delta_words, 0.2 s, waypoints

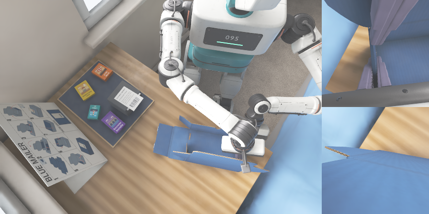R 278 826 107, 28 95 -14, -94 30 18, 0. L 297 909 126, -11 79 -61, -98 2 20, 9. Base. Camera 932, -4 93 37, 100 5 0

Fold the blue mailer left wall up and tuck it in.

R right 11 down 14 near 4 tipnear 1 open 1 L down 1 tipaway 0 close 2 B500500500
